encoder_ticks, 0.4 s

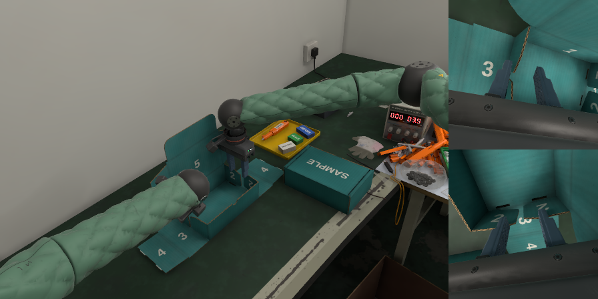R joints 83 42 -91 92 84 -84 -45, 844 -211 831, 1 0 -100, 99 11 1, 45. L joints 91 31 -107 105 54 -59 98, 826 2 825, 51 -16 -84, 10 -96 25, 34. Torso joints 600. Base. Camera 158 338 1557, 65 -48 -59, -65 -76 -10
2991,2520,1010,3096,3000,1094,1536,45,3083,2397,826,3243,2665,1381,3160,34,600,0,0,2048

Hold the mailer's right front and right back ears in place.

2987,2521,1009,3097,3001,1096,1537,45,3101,2412,824,3269,2675,1373,3163,34,600,0,0,2048
